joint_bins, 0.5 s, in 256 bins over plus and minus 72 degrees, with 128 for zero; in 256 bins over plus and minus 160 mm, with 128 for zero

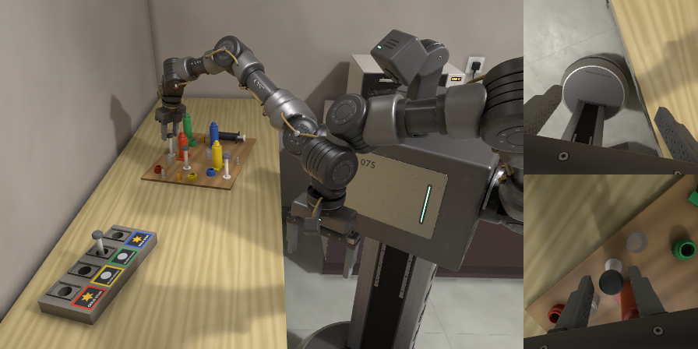R joints 36 124 -92 65 -43 35 -35, -21 -899 98, -1 -21 -98, -100 5 0, 42. L joints 138 -5 -105 105 -56 40 -154, 384 -45 214, 0 0 -100, 0 -100 0, 110. Torso joints 622. Base. Camera 949 213 742, -71 -50 -49, -58 81 1

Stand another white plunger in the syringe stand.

129 128 127 129 128 127 128 5 128 128 128 128 128 128 128 255 128 128 128 128
